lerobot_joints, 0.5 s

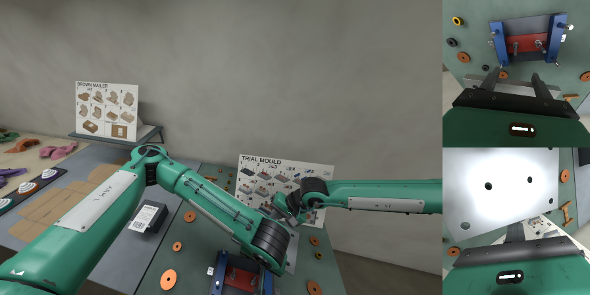R joints 98 62 -122 130 -99 43 -85, 435 -195 161, 9 42 -90, 46 78 42, 0. L joints 83 -3 -103 120 70 -84 95, 305 -120 161, 12 -6 -99, 50 87 1, 71. Torso joints 712. Base. Camera 143 -4 718, 81 -1 -59, -1 -100 0
{"right_j1.pos": 98.2, "right_j2.pos": 61.9, "right_j3.pos": -122.1, "right_j4.pos": 129.9, "right_j5.pos": -98.5, "right_j6.pos": 43.3, "right_j7.pos": -84.8, "right_grip.pos": 0, "left_j1.pos": 83.1, "left_j2.pos": -3.2, "left_j3.pos": -102.8, "left_j4.pos": 119.6, "left_j5.pos": 69.6, "left_j6.pos": -84.1, "left_j7.pos": 95.3, "left_grip.pos": 64, "t1.pos": 711.9, "forward.pos": 0.0, "left.pos": 0.0, "turn_left.pos": 0.0}

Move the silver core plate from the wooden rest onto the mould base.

{"right_j1.pos": 97.9, "right_j2.pos": 61.7, "right_j3.pos": -122.1, "right_j4.pos": 130.8, "right_j5.pos": -96.9, "right_j6.pos": 42.9, "right_j7.pos": -85.6, "right_grip.pos": 0, "left_j1.pos": 83.6, "left_j2.pos": -3.1, "left_j3.pos": -102.7, "left_j4.pos": 119.1, "left_j5.pos": 67.8, "left_j6.pos": -83.6, "left_j7.pos": 94.6, "left_grip.pos": 64, "t1.pos": 712.2, "forward.pos": -10.4, "left.pos": -1.4, "turn_left.pos": 1.5}
